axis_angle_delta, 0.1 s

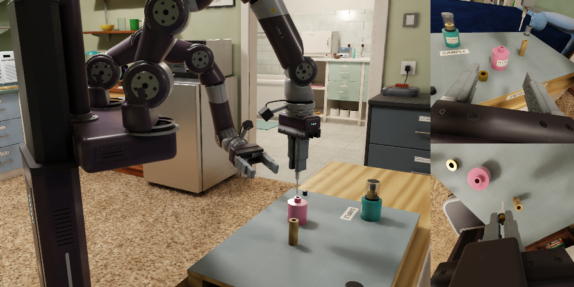R 358 -365 880, 0 -1 -100, 1 -100 1, 11. L 409 -161 799, -3 -97 -24, -100 4 -1, 72. Base. Camera -283 -1084 1189, 48 84 -26, 86 -50 -2

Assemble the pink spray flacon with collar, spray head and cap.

right position: 3.2 3.1 -1.0; rotation: 0.87 -0.49 0.00 0.6; gripper: 0.8
left position: 0.0 0.0 0.0
base: 0.0 0.0 0.0
